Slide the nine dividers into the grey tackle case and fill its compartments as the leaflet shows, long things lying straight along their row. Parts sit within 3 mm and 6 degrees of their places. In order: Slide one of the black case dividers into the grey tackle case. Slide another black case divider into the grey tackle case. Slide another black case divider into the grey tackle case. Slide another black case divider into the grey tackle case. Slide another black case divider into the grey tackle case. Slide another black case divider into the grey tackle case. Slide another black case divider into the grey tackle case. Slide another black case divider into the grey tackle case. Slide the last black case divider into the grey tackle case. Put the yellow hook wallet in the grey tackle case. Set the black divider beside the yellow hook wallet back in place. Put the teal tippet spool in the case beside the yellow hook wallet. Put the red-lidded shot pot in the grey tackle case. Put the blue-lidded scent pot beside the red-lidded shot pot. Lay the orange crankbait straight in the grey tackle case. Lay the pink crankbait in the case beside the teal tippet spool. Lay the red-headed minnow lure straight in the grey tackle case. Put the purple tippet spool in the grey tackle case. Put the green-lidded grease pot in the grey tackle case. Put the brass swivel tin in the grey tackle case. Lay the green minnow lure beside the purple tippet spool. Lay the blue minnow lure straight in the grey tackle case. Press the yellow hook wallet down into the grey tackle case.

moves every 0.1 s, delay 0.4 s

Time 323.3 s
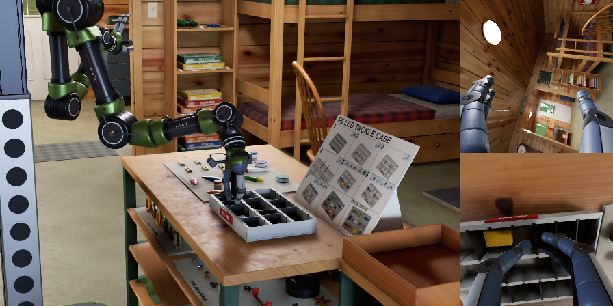C515 R505664733498600505464495593016t500484645i512517647m488517647e416621766 L394570991535471589510596527126t500575645i512426647m488426647e349625876

Rt500504500i500495500m500495500
Rt500505500i500495500m500495500
R499498500t500504499i500497499m500497499
R499495500t500511494i500491495m500491495
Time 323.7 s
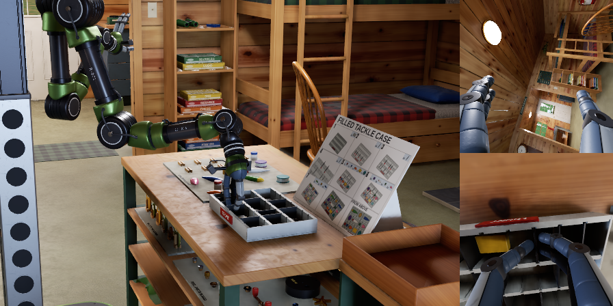C515 R505668733498600505464494593006t500488645i512511647m488511647e416621767 L394570991535471589510596527126t500575645i512426647m488426647e349625876

R499490500t500518489i500486492m500486492
R499484500t500519489i500485492m500484492
R499478500i500485493
R499473500
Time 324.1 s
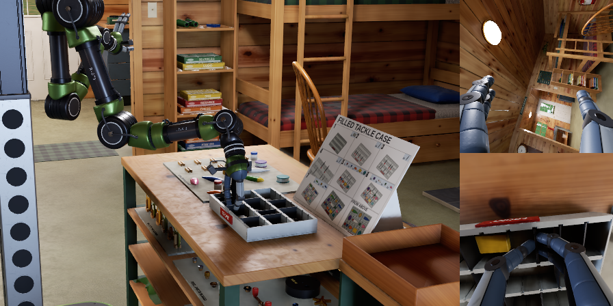C515 R505668733498600505464494593000t500491646i512508647m488508647e416621766 L394570991535471589510596527126t500575645i512426647m488426647e349625876

R500473498
R502478493
R504485487
R507492481
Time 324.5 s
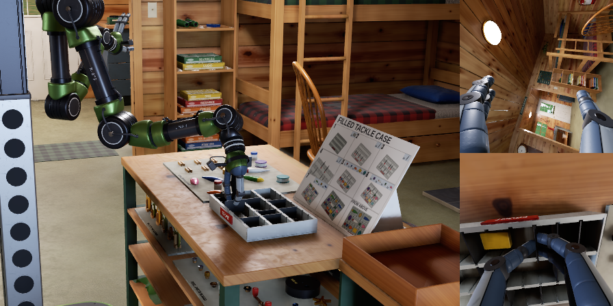C515 R505665733498600505464494593000t500493644i512507646m488507646e416621766 L394570991535471589510596527126t500575645i512426647m488426647e349625876

R508497479
R507501481
R504503487
hold
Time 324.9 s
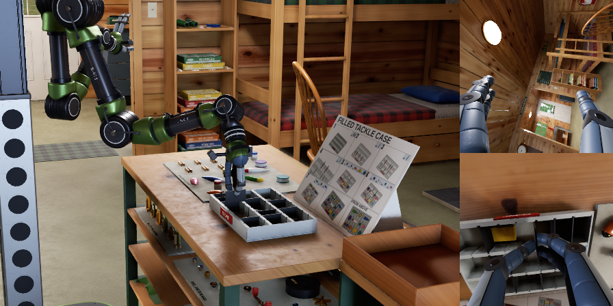C515 R505657731498600505464495593000t500493644i512507646m488507646e419620765 L394570991535471589510596527126t500575645i512426647m488426647e349625876

R500500497
hold
hold
hold
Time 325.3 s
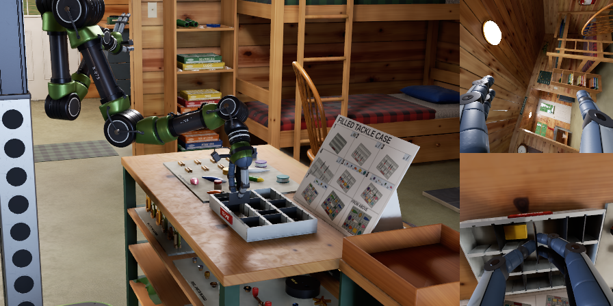C515 R508656726498600505464494593000t500493644i512507646m488507646e422619763 L394570991535471589510596527126t500575645i512426647m488426647e349625876

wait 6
R499500500
R499502499502500502500
R498503499503501502500
R499504499503501502500
R499504500
